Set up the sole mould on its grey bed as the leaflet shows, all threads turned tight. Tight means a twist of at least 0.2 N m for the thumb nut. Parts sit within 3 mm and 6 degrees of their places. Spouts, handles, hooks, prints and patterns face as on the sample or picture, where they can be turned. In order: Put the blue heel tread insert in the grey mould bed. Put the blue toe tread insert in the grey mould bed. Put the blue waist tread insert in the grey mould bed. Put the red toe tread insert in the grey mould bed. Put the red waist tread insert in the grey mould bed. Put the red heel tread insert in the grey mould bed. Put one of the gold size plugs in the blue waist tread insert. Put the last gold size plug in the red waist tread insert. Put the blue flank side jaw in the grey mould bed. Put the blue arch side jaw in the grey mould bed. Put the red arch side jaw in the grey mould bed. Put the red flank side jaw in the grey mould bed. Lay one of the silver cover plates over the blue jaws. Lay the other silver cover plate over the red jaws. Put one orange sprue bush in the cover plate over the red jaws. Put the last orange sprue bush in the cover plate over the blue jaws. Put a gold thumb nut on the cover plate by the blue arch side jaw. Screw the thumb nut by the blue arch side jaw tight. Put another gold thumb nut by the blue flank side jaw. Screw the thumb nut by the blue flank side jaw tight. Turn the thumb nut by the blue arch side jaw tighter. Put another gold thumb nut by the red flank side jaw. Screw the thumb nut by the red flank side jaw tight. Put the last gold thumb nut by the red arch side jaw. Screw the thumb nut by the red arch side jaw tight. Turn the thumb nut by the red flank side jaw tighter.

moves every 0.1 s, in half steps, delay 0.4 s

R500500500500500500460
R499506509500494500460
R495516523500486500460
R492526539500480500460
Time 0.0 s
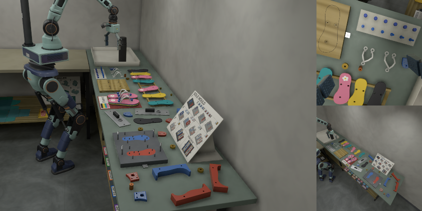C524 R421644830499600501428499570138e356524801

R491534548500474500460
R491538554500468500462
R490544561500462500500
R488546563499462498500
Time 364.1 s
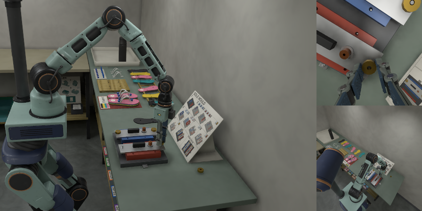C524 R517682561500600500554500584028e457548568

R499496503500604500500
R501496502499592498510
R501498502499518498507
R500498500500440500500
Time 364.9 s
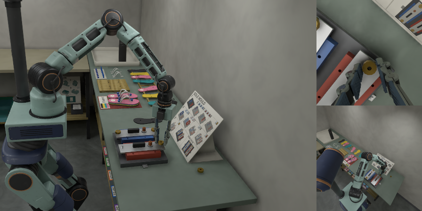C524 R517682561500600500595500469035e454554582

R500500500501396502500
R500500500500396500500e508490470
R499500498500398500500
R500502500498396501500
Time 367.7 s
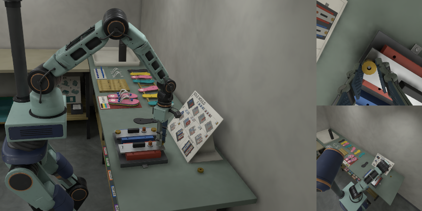C524 R517682561500600500445500417028e464547536

R500498500501574497500
R500498500500550500500
R500498500500536500500
R500498500499534498500
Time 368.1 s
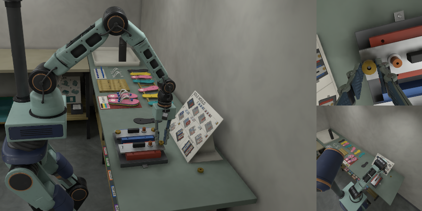C524 R517682561500600500402500480028e462545544

R500498500500534500500
R500496500500538500500
R500496500500564500500
R500496500499588498500
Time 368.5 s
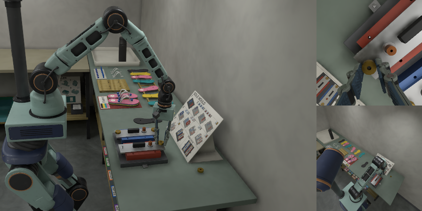C524 R517682561500600500403500524028e461545549

R498496501499600498500
R498496501500604500500
R498496501500604500500
R498496501499598498500e489504542
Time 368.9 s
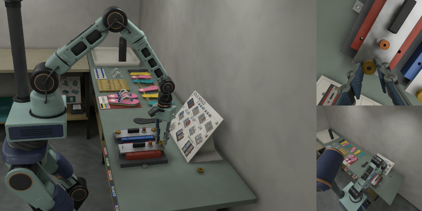C524 R517682561500600500417500556028e461545552

R498496501499574498500
R498496501500548500500
R498496501500538500500
R498496501500534500500
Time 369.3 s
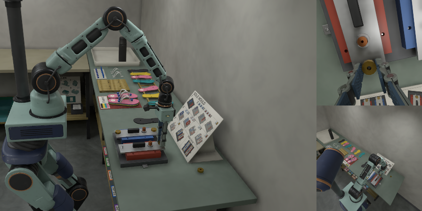C524 R517682561500600500480500598028e459546560

R498496501500534500500
R498496501500538500500
R498496501502564499500
R498496501502588499500
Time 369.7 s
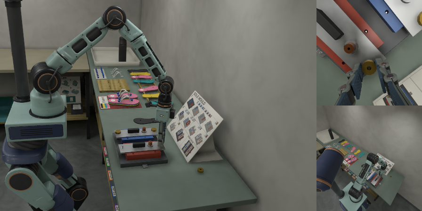C524 R517682561500600500524500597028e458547565

R498496501499602498500
R499496503499598498500
R499494503499576498500
R499494503502550499500e493508522
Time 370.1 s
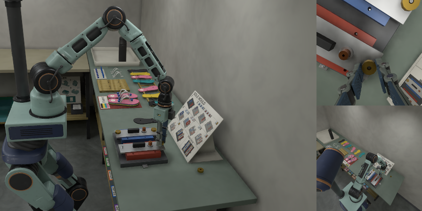C524 R517682561500600500556500583028e457548569

R499494503502536499500
R499494503500534500500
R499494503499534498500
R499494503501538497500
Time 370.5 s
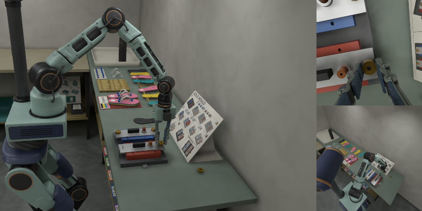C524 R517682561500600500596500529028e456551576

R499494503502562499500
R501494502502582499500
R501494502499558498500
R501494502499520498500
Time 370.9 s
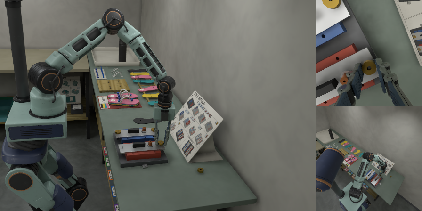C524 R517683561500600500600500502028e455553579

hold
hold
R501494502500454500510
R501494502500408500508
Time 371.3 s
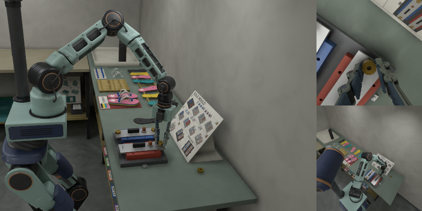C524 R517683561500600500590500457028e454555583

R501494502500388500500
R499498498500388500500
R499502498501390502500
R499502498501390502500e509486465
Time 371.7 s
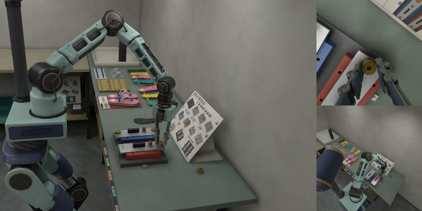C524 R517683561500600500594500467028e454555582

R500500500500390500500
R498500501498390501500
R499500498498392501500
R500502500499390503500
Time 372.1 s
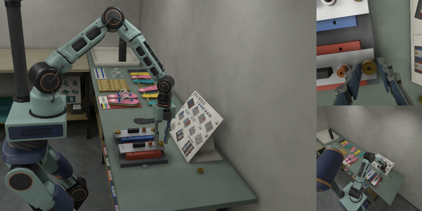C524 R517682561500600500588500548036e456550573

R500500500501390502500
R500500500501392502500
R500500500501392502500
R500500500500392500500
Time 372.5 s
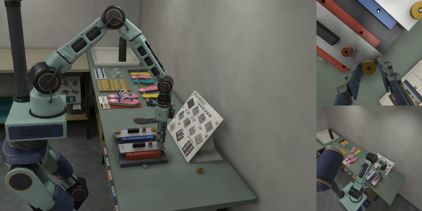C524 R516682561500600500524500597036e458547566

R500500500500392500500
R500500500500392500500
R500500500500392500500
R500500500498390501500e506502468
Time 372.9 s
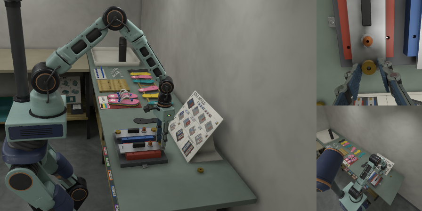C524 R517682561500600500444500583036e460545557

R500500500498392501500
R499500503501406502488
R500500500501480502500
R500500500500562500500
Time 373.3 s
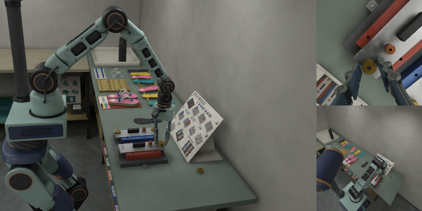C524 R517682561500600500401500515036e461545548

R500500500499598498500
R500500500501604497500
R500500500502606499493
R500500500500604500504
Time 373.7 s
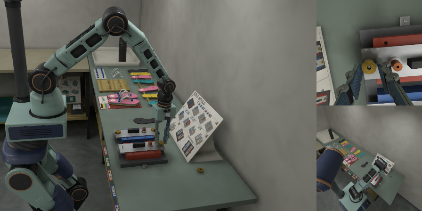C524 R517682561500600500408500461029e463546542

R500500500500604500500
R500500500500606500500e491504548
R498500501500604500500
R498500501500604500500
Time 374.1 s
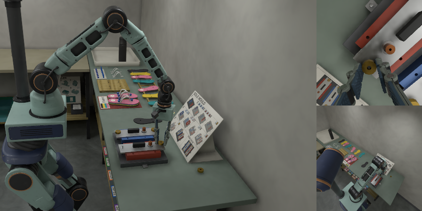C524 R517682561500600501407500536028e461545550

R498500501500604500500
R498500501500602500500
R498498501500604500500
R498498501500604500500
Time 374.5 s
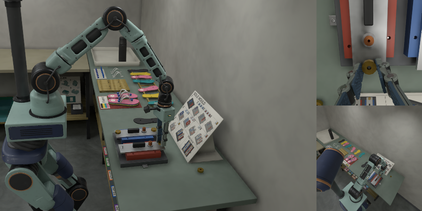C524 R517682561500600501459499591028e459546559

R498498501499602498500
R498498501499602498500
R499498503500606500500
R499498503502604499500
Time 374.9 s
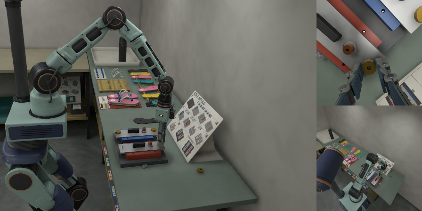C524 R517682561500600500536500593028e458548567

R499498503501602497500
R499498503499604498500
R499498503500602500500e489524540
R501498502501604497500
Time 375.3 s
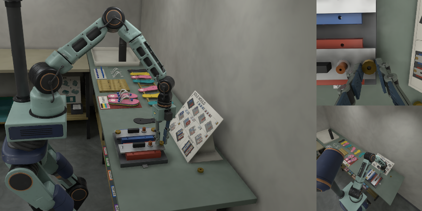C524 R517682561500600500592500540028e456551575

R501498502499604498500
R501498502499604498500
R501498502499604498500
R501498502499588498510
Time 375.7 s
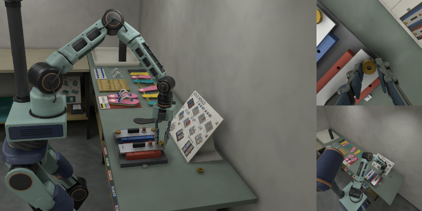C524 R517682561500600500593500465028e454555583

R501498502500516500507
R501498502500440500500e502486487
R499500498500404500500
R499500498498396501500
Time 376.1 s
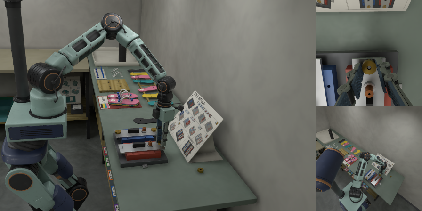C524 R517683561500600500541500409028e452560590

R499500498498394501500
R500500500501394502500
R499500498501396502500
R501500497500398500500e508482470
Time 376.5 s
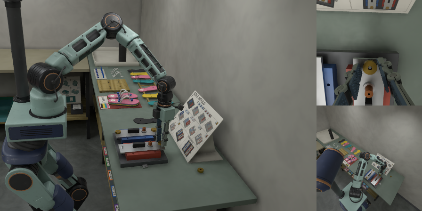C524 R517682561500600500561500421035e453558588

R500500500500396500500
R500500500499396503500
R500500500499398503500
R500500500500394500500
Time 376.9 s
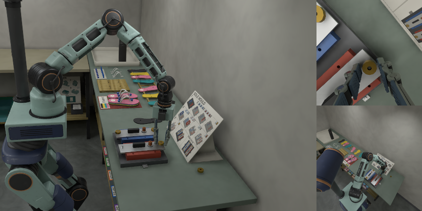C524 R517682561500600500599500488035e455553580

R500500500500396500500
R500500500501398502500
R500502500501396502500
R500500500500396500500
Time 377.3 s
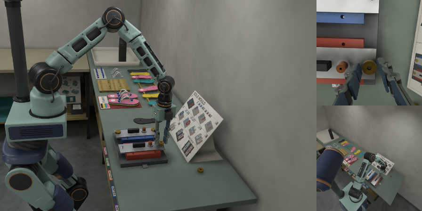C524 R517682561500600500579500561035e456550573

R500500500500394500500
R498500501499396503500e506496470
R500500500498396501500
R501500502500396500500
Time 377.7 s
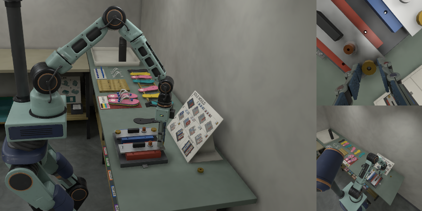C524 R517682561500600500513500599035e458547564

R500500500501398502500
R500500500501398502500
R500500500500398500500
R500500500500396500500
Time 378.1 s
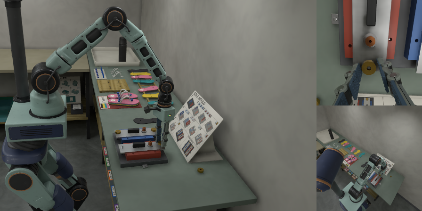C524 R517682561500600500438500578035e460546557

R500502500500398500500
R500502500500404500500
R500500500500438500500
hold
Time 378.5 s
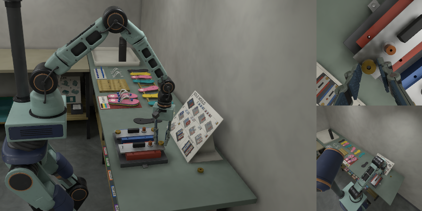C524 R517682561500600500401500512035e462545548

hold
hold
R500500500500544500489e495498523
R500500500500586500500
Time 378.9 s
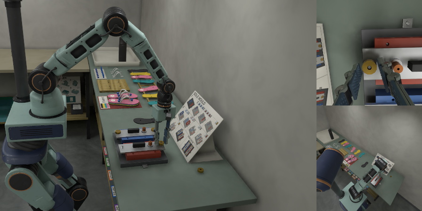C524 R517682561500600500414500449035e463546541

R500500500500602500500
R500500500500602500500
R499500498500602500493
R499500498500604500500
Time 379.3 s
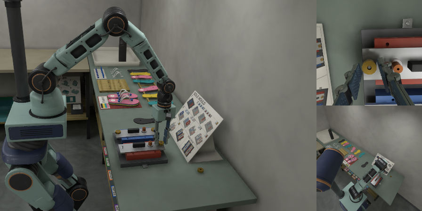C524 R517682561500600500409500459035e463546542

R499498498500602500500
R497498499500602500500
R497498499500602500500
R497498499500604500500e491506546
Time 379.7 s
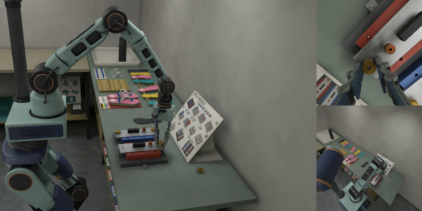C524 R517682561500600500406500535028e461545550

R498498501500600500500
R498498501500596500500
R498498501500572500500
R496498501500548500500
